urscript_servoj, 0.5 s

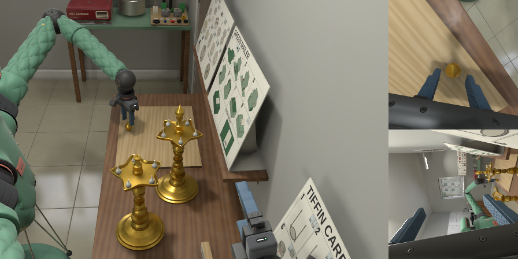R joints 127 79 -97 62 0 98 -160, 624 -750 534, 15 99 7, 17 4 -99, 110. L joints 126 56 -124 128 104 -76 87, 594 245 71, 0 0 -100, -38 93 0, 47. Torso joints 466. Camera 337 -1176 1087, 31 74 -59, 94 -34 5
servoj([2.2122, 1.3849, -1.6978, 1.0835, 0.0050, 1.7113, -2.7939]) # right
rq_move(0) # right
servoj([2.2051, 0.9747, -2.1632, 2.2413, 1.8086, -1.3238, 1.5226]) # left
rq_move(145) # left
set_torso([0.466])

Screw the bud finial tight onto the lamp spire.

servoj([2.1630, 0.9679, -2.1947, 2.2495, 1.7490, -1.2763, 1.5410]) # left
